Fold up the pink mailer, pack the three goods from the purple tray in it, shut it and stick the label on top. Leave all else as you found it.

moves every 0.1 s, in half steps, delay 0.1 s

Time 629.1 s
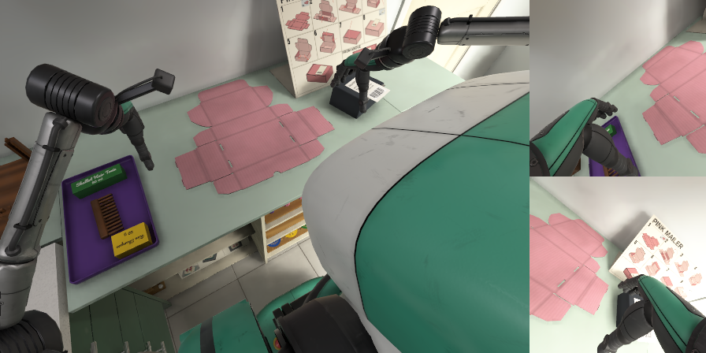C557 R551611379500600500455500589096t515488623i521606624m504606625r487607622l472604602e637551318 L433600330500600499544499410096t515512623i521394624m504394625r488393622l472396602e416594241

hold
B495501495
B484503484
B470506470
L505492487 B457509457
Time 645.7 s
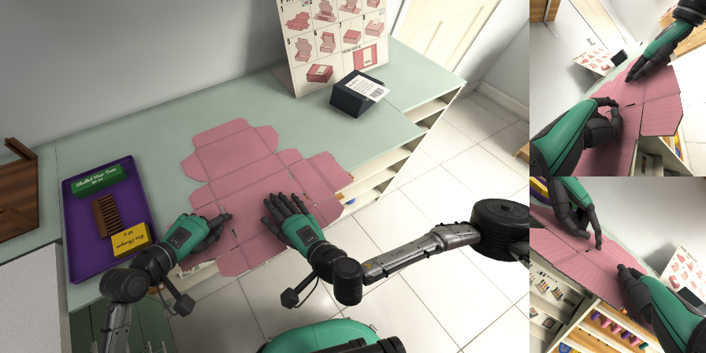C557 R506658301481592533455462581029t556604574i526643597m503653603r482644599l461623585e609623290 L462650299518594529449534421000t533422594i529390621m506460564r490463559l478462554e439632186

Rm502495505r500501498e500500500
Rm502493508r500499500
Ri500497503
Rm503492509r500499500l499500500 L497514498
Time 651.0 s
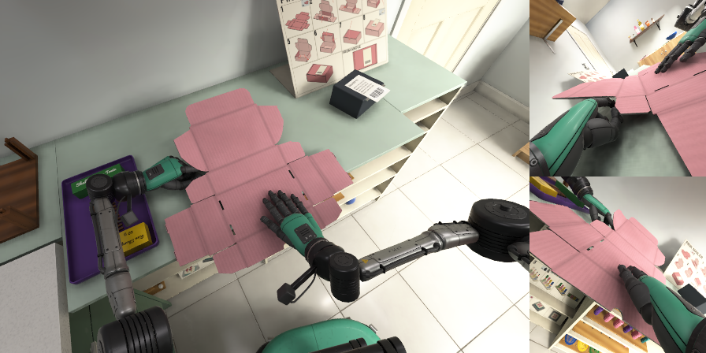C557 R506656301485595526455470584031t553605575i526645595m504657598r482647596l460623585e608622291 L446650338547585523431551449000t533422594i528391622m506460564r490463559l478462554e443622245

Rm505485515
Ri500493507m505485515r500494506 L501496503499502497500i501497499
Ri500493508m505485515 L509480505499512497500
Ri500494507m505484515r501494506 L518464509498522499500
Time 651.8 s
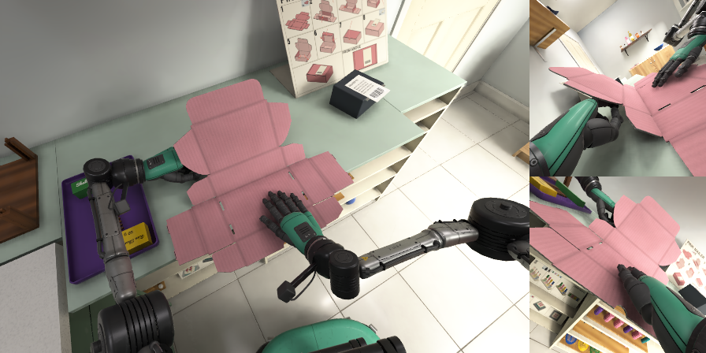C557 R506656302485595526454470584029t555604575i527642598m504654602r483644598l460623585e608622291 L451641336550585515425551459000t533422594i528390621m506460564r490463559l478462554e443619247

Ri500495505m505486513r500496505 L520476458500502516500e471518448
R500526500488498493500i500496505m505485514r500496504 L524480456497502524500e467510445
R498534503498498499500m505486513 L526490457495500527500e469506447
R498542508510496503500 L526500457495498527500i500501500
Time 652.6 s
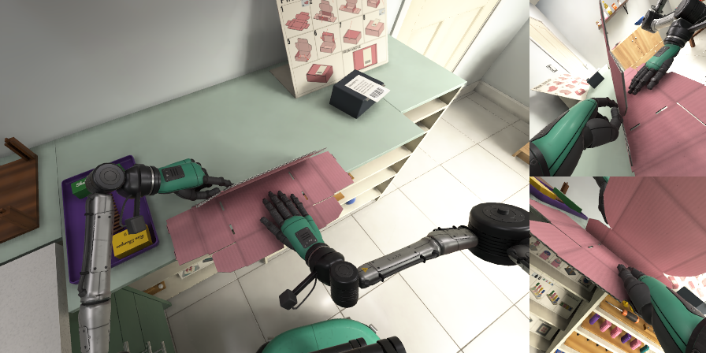C557 R506659303480591536456459580029t555604575i527643598m505653603r483644598l460623585e609624289 L461638317516598509412518456000t533422594i528388621m506460564r490463559l478462554e432622227

Ri499496503m505487512 L508522486i502503501
L503518499496504502500i503505502
Ri500497504m505487512r500497503 L490506524503504488500i506506502
L477494549510504476500i507507503
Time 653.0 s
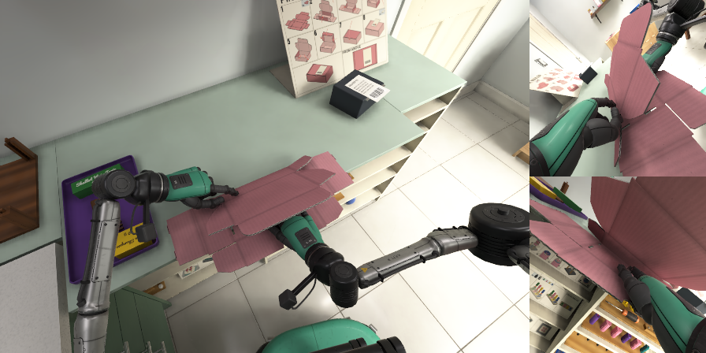C557 R505659303480591536457459580029t555604575i527643597m504653602r482645598l460623585e609624289 L461639316515598508412517455000t533422594i525386620m506460564r490463559l478462554e433622227

Ri499496505 L462496568514502469500i504507502
Ri499496504 L451508571517500468500
Rr499496504 L444520550513494475500i500501500
Rr499496505 L438524526509490485500i498497499
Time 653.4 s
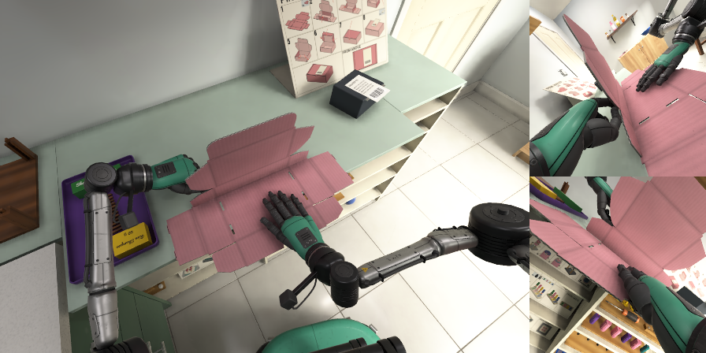C557 R506659303480591536456459580030t555604575i527644597m505653602r483645597l460623585e609624289 L453639329537591519419541459000t533422594i531394622m506460564r490463559l478462554e438623237

Ri499496504 L430516500507490492500
L426502479501492498500i499497499
Rr500496504 L416490466498492503500
L413486462497492505500
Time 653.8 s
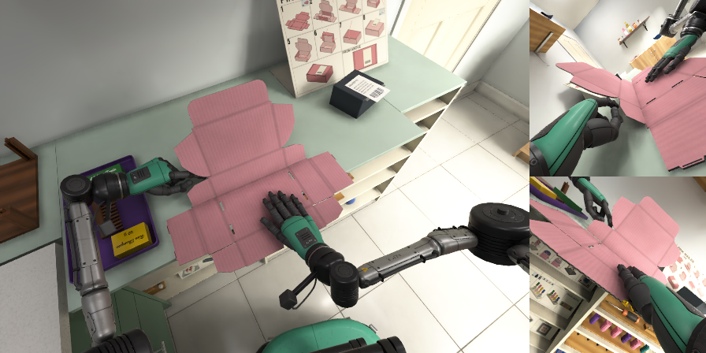C557 R506659303480591536456459580030t555604575i527643597m505653602r482645598l460623585e609624289 L436640326539589524424546454000t533422594i529390621m506460564r490463559l478462554e435621235

Rm504487512 L443490475497496505500
hold
Rr500497504 L498502503
Ri499496505
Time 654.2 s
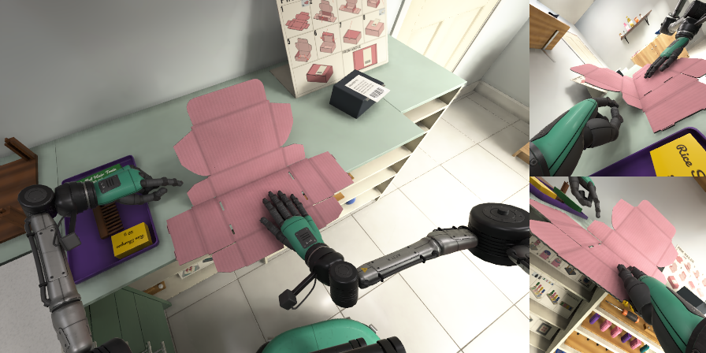C557 R506659303480591536456459580030t555604575i527643597m504653602r482645597l460623585e609624289 L429639322537590524424544452000t533422594i529390621m506460564r490463559l478462554e433618234

R500516500 L498500496499498502500
R500490500e497484510 L488482462491494515500
R500466500e496476514 L484464430480488530500e456476413
R498462499m504488511r499499501e496480511 L514464422479486532500
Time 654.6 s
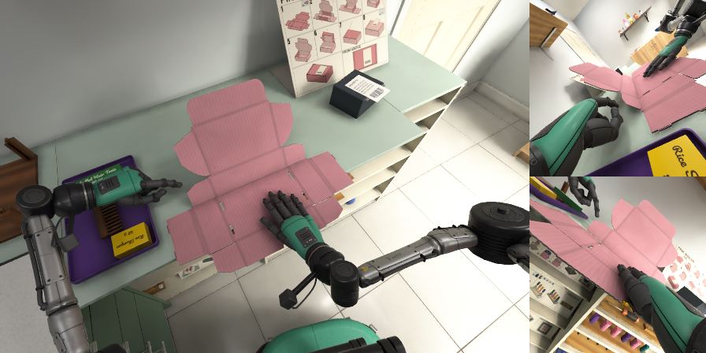C557 R506657303481592534456461581026t555604575i526641600m506649607r482643601l460623585e609622291 L427637317529594520422535448000t533422594i529390621m506460564r490463559l478462554e428616223

R501468494493496496500i501502497m502493506r500502497e500484507 L555476431482488526500
R510476476493478496500i501504496m498505496e527480505 L587486456485492521500
R518480455491458495500m496509492r500502497e556472503 L599492482486496515500
R530486450493452496500i500501498m497510491e575470496 L600498508488498512500
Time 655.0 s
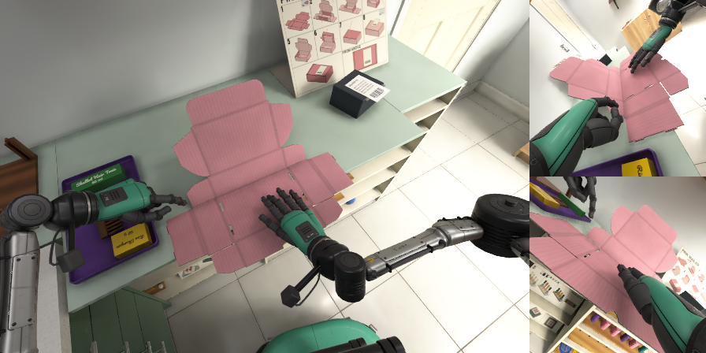C557 R508650297480594526441467574026t555604575i527644597m506646610r482644598l460623585e614618292 L442632304508599507422510438000t533422594i529390621m506460564r490463559l478462554e424612210

R539492454497450498500i500501498m498508492e587468487 L597502525491498511500
R553500457500450500500e605464472 L597506532493500508500
R566508460501448505500i500502497e622464452 L600510536494500506500
R578518467503442514500e642472415 L598514538498500503500
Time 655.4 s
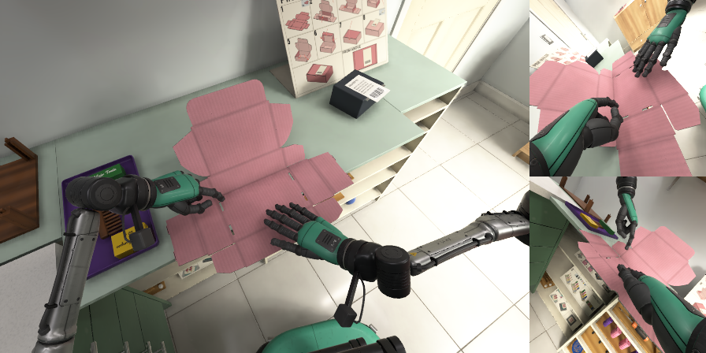C557 R517650289474595518420468551029t555604575i526642599m504653602r482645597l460623585e636610287 L460633310501600501422501437000t533422594i529390621m506460564r490463559l478462554e428615222

R587530475508440521500e638476389 L596522539
R573532476510458527500e602486396 L575528534
R548536475508480526500e558504418 L549534523
R520554482506490525500e525534438 L522532511
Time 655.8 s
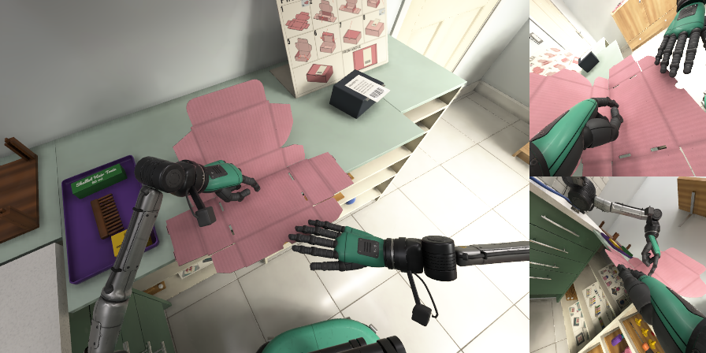C557 R533656282451587511415450518029t555604575i526641600m504654602r482645597l460623585e659608267 L479639319500600500422500437000t533422594i529390621m506460564r490463559l478462554e434621232

R502572492505492526500e503566444 L505530503
R498578496503494525500 L500530500
R498552499502498515500 L500534500
R500520500 L500538500
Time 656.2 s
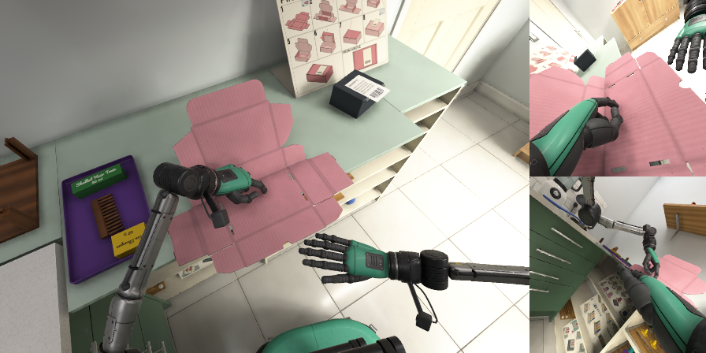C557 R532669281437577511424436513029t555604575i526641600m504654602r482645597l460623585e659622256 L480645319501600501422502437000t533422594i530389621m506460564r490463559l478462554e435623231

L499538497i499501501
R501502503 Li499502501
Li499507503
Li499508504
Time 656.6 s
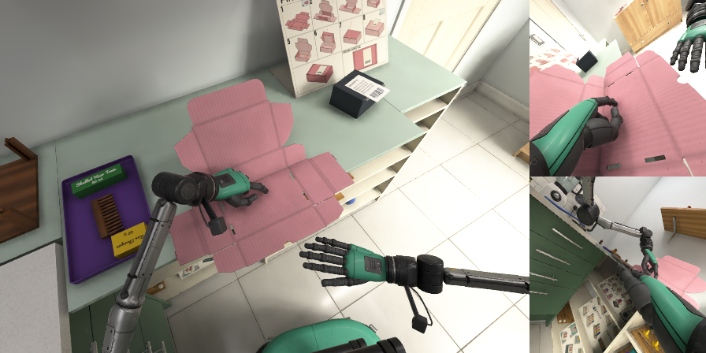C557 R532669281437577511424436513029t555604575i526641600m504654602r482645597l460623585e659622255 L480647319505600504423506437000t533422594i530383618m506460564r490463559l478462554e435624229

L503526502i499510505
Li498510504
R500500504 Li498509504
R499502506 Li498510504
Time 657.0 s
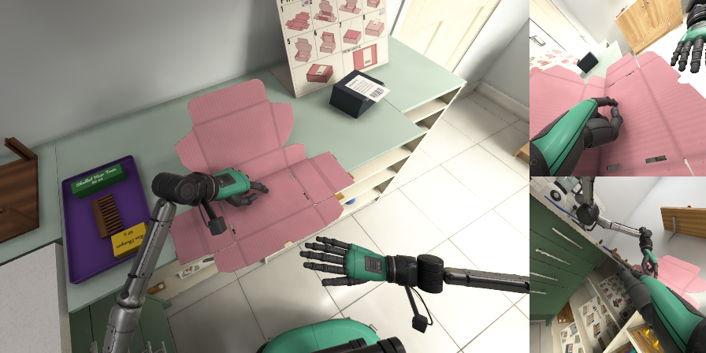C557 R532669281437577512424436513029t555604575i526641600m504654602r482645597l460623585e659622256 L480646319505600504423507437000t533422594i530385619m506460564r490463559l478462554e435624229

R499502506 Li498511504
Li498511504
Li498512505
Li498513505
R496500514 Li497514505
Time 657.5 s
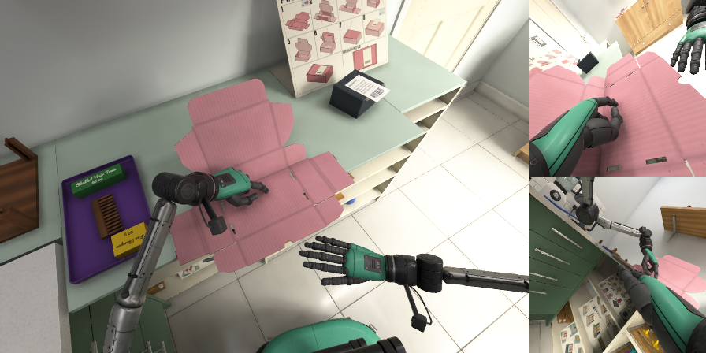C557 R532669281437577511424436514029t555604575i526641600m504654602r482645597l460623585e658622256 L480646320505600504423507437000t533422594i530386620m506460564r490463559l478462554e435624229

R489496533499504497500
R485488540499508497500
R487474530498512496500 Li498514505
R489458519497514493500r500500501 Li498515505
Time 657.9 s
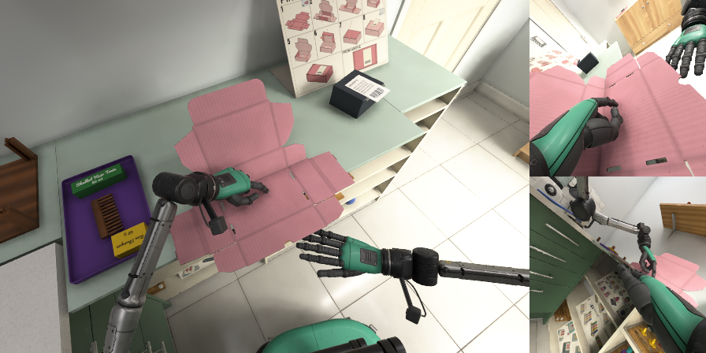C557 R530668287439578514424437517029t555604575i526641600m504654602r482644598l460623585e656622260 L480646320506600504423507437000t533422594i529387620m506460564r490463559l478462554e435624229

R491444515497514489500
R491436515496512488500r500502498e498478527 Li497516505
R489434519495514485500r499501498l500501499e492478533
R485440521492516481500r499503497l500501499 Li498517505
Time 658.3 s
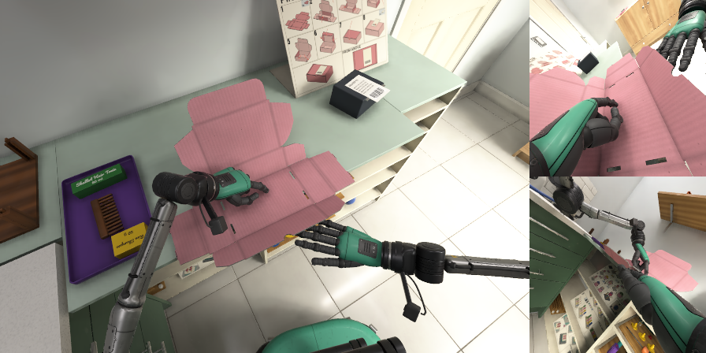C557 R528657289447583517421445527028t555604575i526641600m505652604r484641602l460621587e656618265 L481646320506600505423507437000t533422594i528387620m506460564r490463559l478462554e435624229

R477448526493522480500m499502497r498504496l500501498 Li499518505
R471460529492526479500m499502497r498506494 Li500519505
R469470533489528479500r496508490l499502497 Li500520505
R470482535486528477500r495508490l499502498
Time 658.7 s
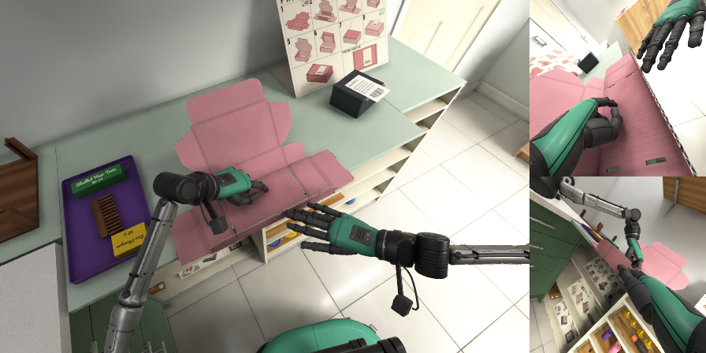C557 R524647294464592519419460543029t555604575i526641600m504654601r486640604l461622586e645620276 L481646320505600505423507437000t533422594i527387620m506460564r490463559l478462554e435624229

R471494534484526476500m500500501r494507491l500501499 Li500520506
R474510531485520479500m500499501r494507491l500500501
R482530526489512487500r495506491 Li500521506
R489536522492506493500m499499501 Li500522506
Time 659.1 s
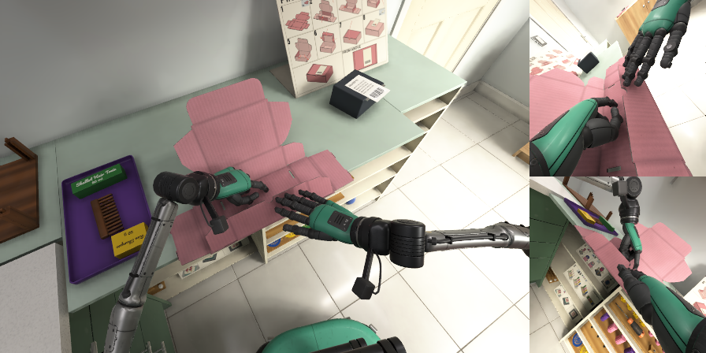C557 R519647299481597515423476559030t555604575i526641600m506656599r481648594l460624585e631622284 L480646320505600505423507436000t533422594i527387620m506460564r490463559l478462554e435624229

R494532517m499498503r498502495l500501499 L498528496490502513500i501523506
Rm498497503 Li502524506
Rm497495506r498501497 Li502524506
Rm497493508r498500497 Li502524506
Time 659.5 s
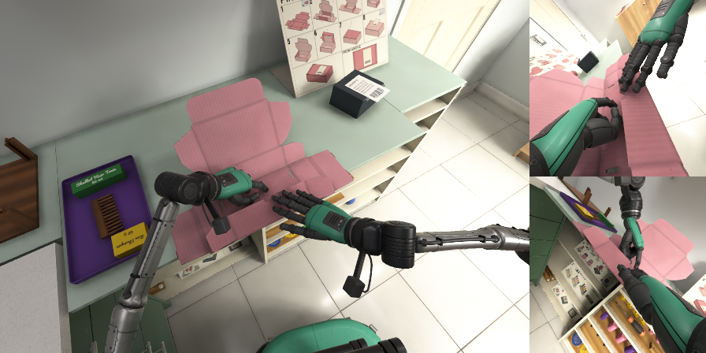C557 R519649299479596517424473559031t555604575i526642600m506658596r481649592l460624584e632623283 L481646320504600505423506436000t533422594i527387620m506460564r490463559l478462554e435624229

Rm496493509 Li502525506
R501506510488500488500m496492510r498500497 Li502526506
R510482499487496487500m495492511r499498501 Li503526506
R516468489487492487500m495491510r501497505e505466519 Li502527506
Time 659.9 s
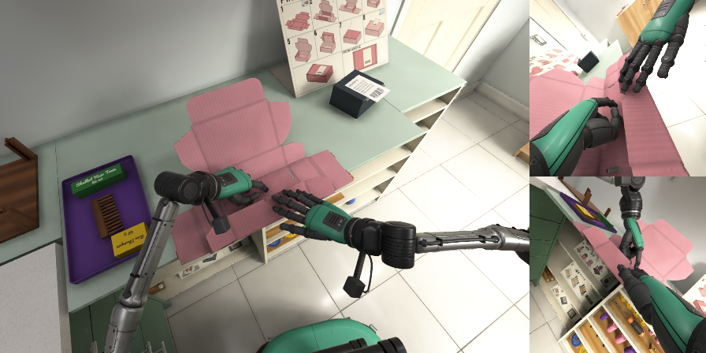C557 R519648299481597516423475558030t555604575i526642600m506656598r480649589l460624584e632622283 L481646320504600505424506436000t533422594i528388620m506460564r490463559l478462554e435624229

R522472478488488488500m496494507r502496507
R529480471490486489500m497494506r502497506 Li500527506
R533486464492482490500m499497503r501499503 Li499528506
R543474475493478491500m501501499r501499502
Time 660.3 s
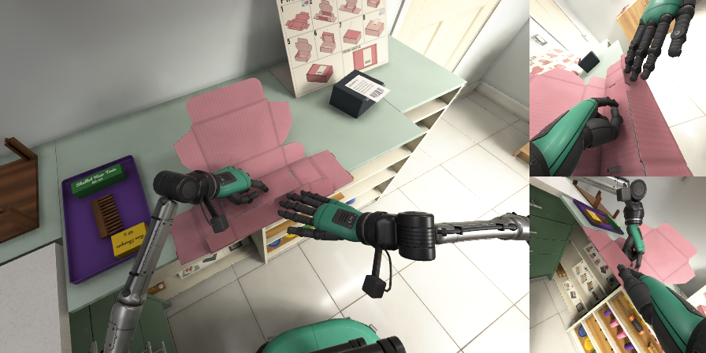C557 R525642293486599510416483551026t555604575i526642599m501648608r482646596l460624584e637616284 L480646320505600505424507436000t533422594i530388620m506460564r490463559l478462554e435624229

R560442501496472495500m503505495 Li499528506
R573432530497468498500m502505495 Li499529506
R577452551497468501500m501503496
R573474572498470503500 Li499529506
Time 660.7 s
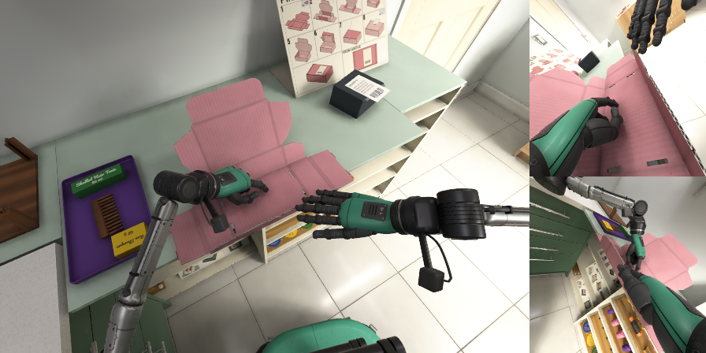C557 R541630297487599505405486530029t555604575i526642599m504653603r483645598l460624584e652604277 L481646320505600505424507436000t533422594i529389621m506460564r490463559l478462554e435624229

R571486592498472503500 Li499529506
R570492612500476504500 Li499530506
R568496632500478504500
R553500613501482503500
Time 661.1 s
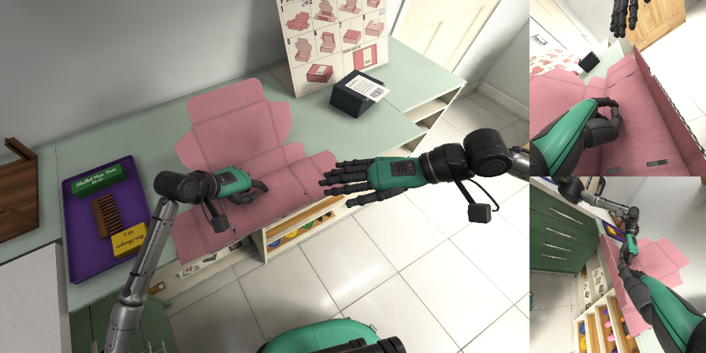C557 R554628317484599503402484513029t555604575i526642599m504653602r483645598l460624584e655602274 L481646320505600505424507436000t533422594i529389621m506460564r490463559l478462554e435624229

R523502558 L495532492
R504500516500498500500
Li498529505
hold
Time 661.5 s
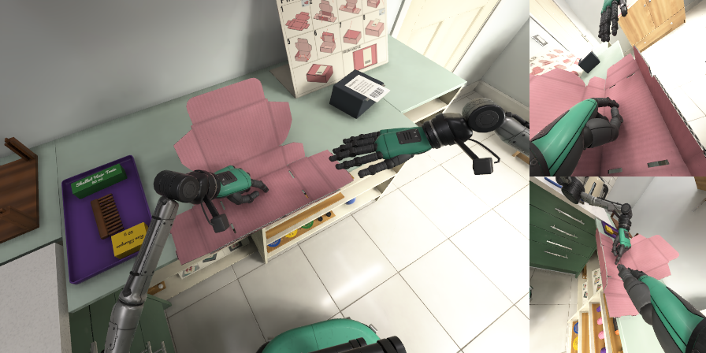C557 R559628328482598501402482507029t555604575i526642599m504653602r483645598l460624584e653603276 L481646320505600505424507436000t533422594i529390621m506460564r490463559l478462554e435624229

Ri501500499m500499501
Rt501496505i501492507m500478517r500493507
R497502501t497489512i502486512m501429523r502451524l502478516 Li498530505
Rt489483516i503482513m501396488r506405503l510435517
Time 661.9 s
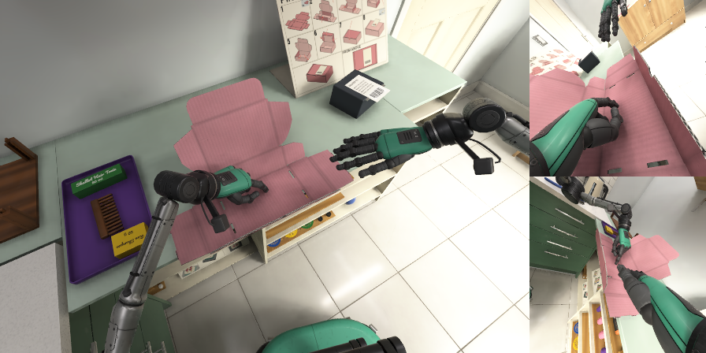C557 R559628328483598501402482507013t555599581i527631610m504622622r483628611l461619590e653603276 L481646320505600505424507436000t533422594i529390621m506460564r490463559l478462554e435624229

Rt479482513i502479511m501418444r507408455l517418482
Rt482487508i501486506m501464443r505450439l514443454
Rt489493502l509482458
Rt498497501m500501493l503499485
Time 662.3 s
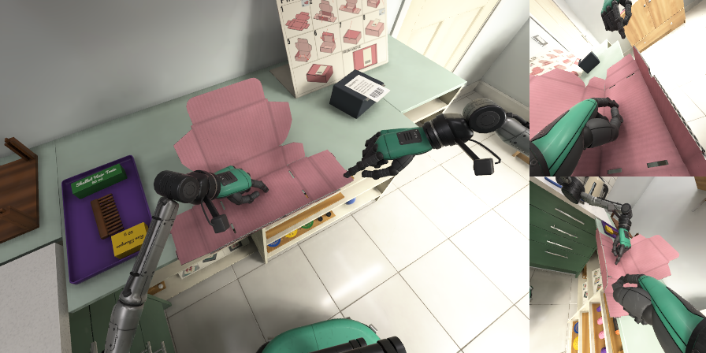C557 R559628328483598501402482507000t534582594i529610621m506540568r490537565l477537565e653603276 L481646320505600505423507436000t533422594i529390621m506460564r490463559l478462554e435624229

Rt500497500m500500498r500501497l500501495
R491502523500496500500
R476504563501490503500l500500498e455508543
R464508595500486507500e428512562
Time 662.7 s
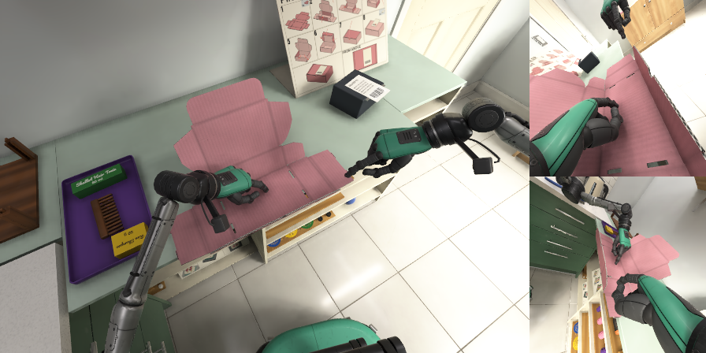C557 R557629334482598501402482504000t533578594i529610621m506540564r490538559l478538555e649604280 L481646320505600505423507436000t533422594i528390621m506460564r490463559l478462554e435624229

R459514604501484510500e414514563
R458520598502486513500l500500499
R459524592500488516500 Li499530505
R460526586501492517500
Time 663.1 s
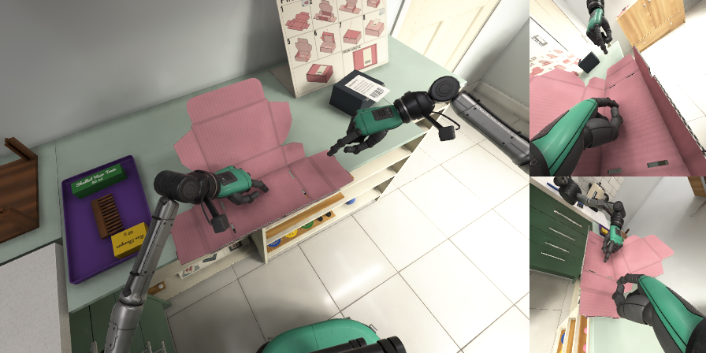C557 R548632352474597498404474494000t533578594i529610621m506540564r490538559l478537555e628607292 L481646320505600505423507436000t533422594i529390621m506460564r490463559l478462554e435624229

R459530576500496519500
R459530569500500519500
R460538548501504517500
R458546524502508515500
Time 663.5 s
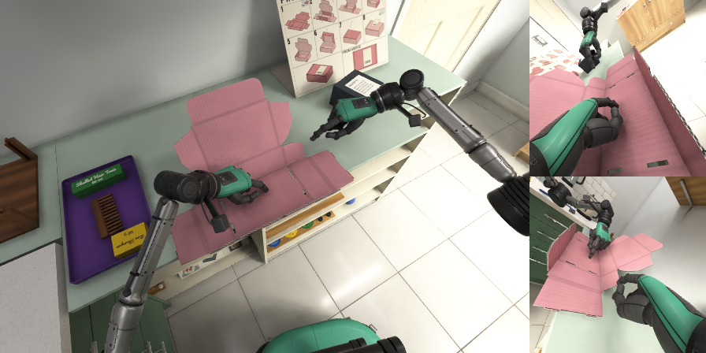C557 R538639368460591496409459492000t533578594i529610621m506540564r490538559l478537554e608606298 L481646321505600505423507436000t533422594i529390621m506460564r490463559l478462554e435624229

R461550502502508513500
R465546488500502507500
R478526478500490500500
R494502471501478494500
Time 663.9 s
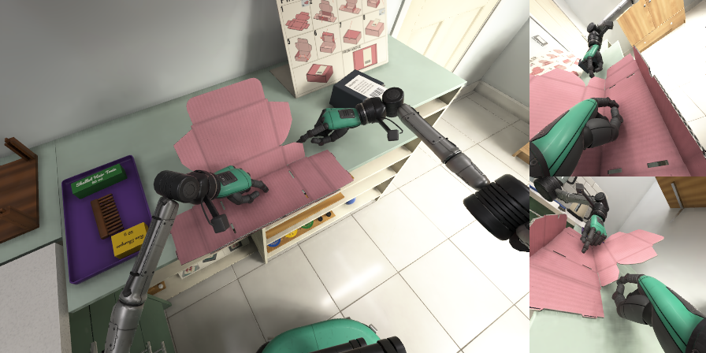C557 R531647365454589496411454492000t533578594i529610621m506540564r490538559l478537554e605611296 L481646320505600505424507436000t533422594i529390621m506460564r490463559l478462554e435624229

R502480462501480487500
R501466452502492480500e563500491
R493462445503506476500e580498487
R474468438500520472500e571492487
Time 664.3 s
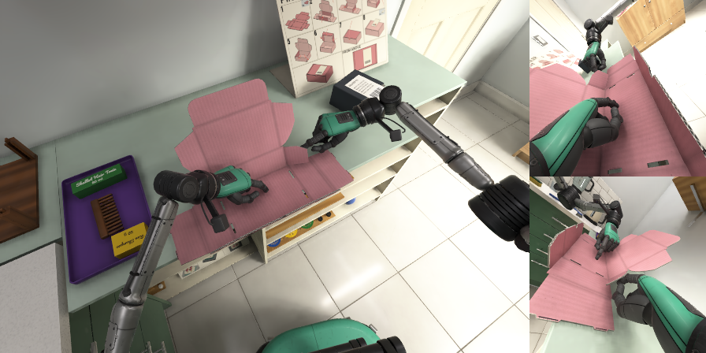C557 R532642357465593495408465485000t533578594i529609621m506540564r490538559l478537554e615610295 L481646321505600505423507436000t533422594i529390621m506460564r490463559l478462554e435624229

R453476439500532472500e547484491
R437486446498540473500i501501500e521474501
R433496464497542477500
R435512491498540485500
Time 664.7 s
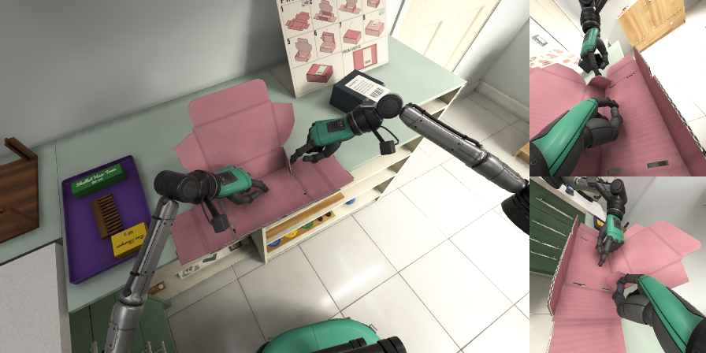C557 R523638344484599502402484509000t533578594i529608622m506540564r490538559l478537554e621606295 L481646320505600505424507436000t533422594i529390621m506460564r490463559l478462554e435624229

R466512506499520495500i500502500
R522494502500484507500
R567488510501460517500i500502499
R581500537502454524500i500500499 Li498530505
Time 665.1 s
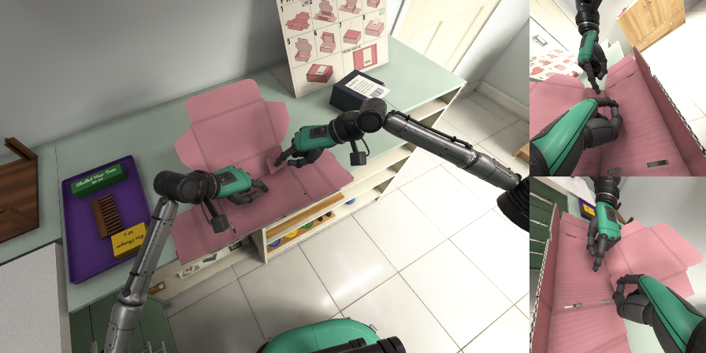C557 R522638344485599502402485512000t533578594i529611622m506540564r490538559l478537554e622607294 L481646321505600505423507436000t533422594i529390621m506460564r490463559l478462554e435624229

R585518537501472529500
R593532500501502529500i500499500
R601534463500522523500e624532418
R600528441500526516500e626510406
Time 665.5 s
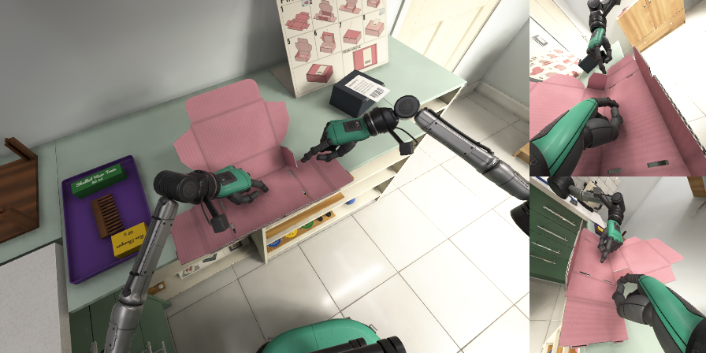C557 R541642347466594501406466501000t533578594i529610621m506540564r490538559l478537554e638614284 L481646321506600505423507436000t533422594i529390621m506460564r490463559l478462554e435624229

R587520429499518509500e609490407
R566512416498508499500e586472419
R541508412499500495500e566462432
R514504418498496496500
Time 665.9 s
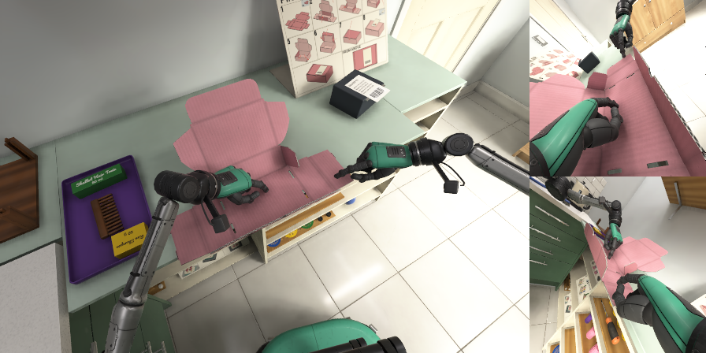C557 R559645331462592506408462512000t533578594i529610621m506540564r490538559l478537554e659609267 L481646320505600505423507436000t533422594i529390621m506460564r490463559l478462554e435624229

R489504437
R464502467498494499500
R452500499498492499500
R455496532499490502500
